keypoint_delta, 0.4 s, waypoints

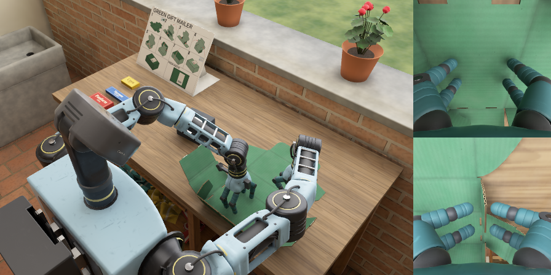R 274 984 749, -8 100 -5, 72 3 -70, 20, tips 19 -18 108, 19 18 109, -19 18 109, -19 -19 108. L 108 1027 766, 9 99 -7, 70 -1 72, 73, tips 19 45 131, 19 -44 129, -19 -43 131, -19 43 131. Base. Camera 1045, 0 69 72, 100 0 0

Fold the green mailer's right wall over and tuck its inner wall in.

R500536505507500492493499506t500504498i500493497m500494497r500506497 L498516503499500491504498498t500497501i500502502m500500500r500500500 B500500500
